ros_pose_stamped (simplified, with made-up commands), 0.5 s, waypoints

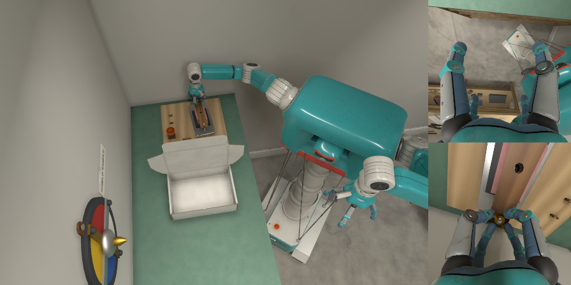R 9 -729 956, 0 -1 -100, 31 -95 0, 26, tips 0 -19 123, 18 0 123, 0 20 124, -18 0 123. L 401 122 1387, 0 0 -100, 0 -100 0, 126, tips 0 73 123, 73 0 123, 0 -73 123, -73 0 123. Base. Camera 901 -24 2310, -44 -30 -85, -53 85 -2
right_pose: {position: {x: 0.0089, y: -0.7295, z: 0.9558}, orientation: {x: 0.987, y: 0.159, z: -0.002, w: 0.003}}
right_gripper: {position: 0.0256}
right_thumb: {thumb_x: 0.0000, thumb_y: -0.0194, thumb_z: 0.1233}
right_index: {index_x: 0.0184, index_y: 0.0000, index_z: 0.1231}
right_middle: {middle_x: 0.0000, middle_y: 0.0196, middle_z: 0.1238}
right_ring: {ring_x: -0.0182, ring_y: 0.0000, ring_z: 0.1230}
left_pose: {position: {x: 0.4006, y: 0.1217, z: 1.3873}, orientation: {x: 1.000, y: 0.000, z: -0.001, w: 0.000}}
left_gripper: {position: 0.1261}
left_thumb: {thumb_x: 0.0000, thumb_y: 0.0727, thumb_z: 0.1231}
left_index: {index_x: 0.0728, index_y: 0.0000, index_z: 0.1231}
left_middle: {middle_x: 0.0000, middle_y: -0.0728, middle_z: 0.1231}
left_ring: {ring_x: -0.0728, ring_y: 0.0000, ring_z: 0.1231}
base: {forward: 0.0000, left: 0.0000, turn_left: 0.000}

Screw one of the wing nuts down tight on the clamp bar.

right_pose: {position: {x: 0.0085, y: -0.7301, z: 0.9568}, orientation: {x: 0.954, y: 0.301, z: -0.003, w: 0.003}}
right_gripper: {position: 0.0210}
right_thumb: {thumb_x: 0.0000, thumb_y: -0.0184, thumb_z: 0.1226}
right_index: {index_x: 0.0187, index_y: 0.0000, index_z: 0.1232}
right_middle: {middle_x: 0.0000, middle_y: 0.0167, middle_z: 0.1225}
right_ring: {ring_x: -0.0185, ring_y: 0.0000, ring_z: 0.1232}
left_pose: {position: {x: 0.4012, y: 0.1213, z: 1.3871}, orientation: {x: 1.000, y: 0.000, z: -0.001, w: 0.000}}
base: {forward: 0.0000, left: 0.0000, turn_left: -0.001}
